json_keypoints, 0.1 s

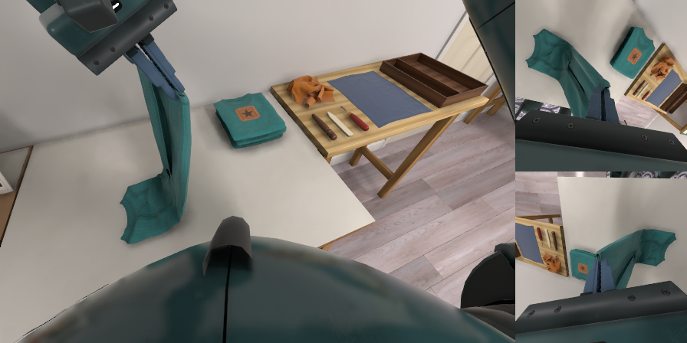R 394 86 1140, 19 -28 -94, -56 75 -34, 3. L 509 170 1141, 19 -27 -94, 56 -76 34, 4. Base. Head -6 52. Camera 104 -7 1300, 62 -6 -78, -10 -100 0
{"right": {"points": [370.7, 119.8, 1252.6, 400.3, 77.4, 1143.7, 387.3, 94.8, 1135.9]}, "left": {"points": [486.3, 202.6, 1254.0, 516.1, 160.8, 1144.9, 502.9, 178.6, 1137.0]}, "base": [0.0, 0.0, 0.000], "head": [-0.098, 0.901]}

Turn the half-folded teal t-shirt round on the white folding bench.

{"right": {"points": [362.3, 115.8, 1276.3, 398.2, 70.6, 1170.5, 386.3, 84.5, 1162.5]}, "left": {"points": [472.5, 204.0, 1278.1, 508.5, 160.6, 1171.6, 496.6, 174.6, 1163.8]}, "base": [0.0, 0.1, 0.000]}
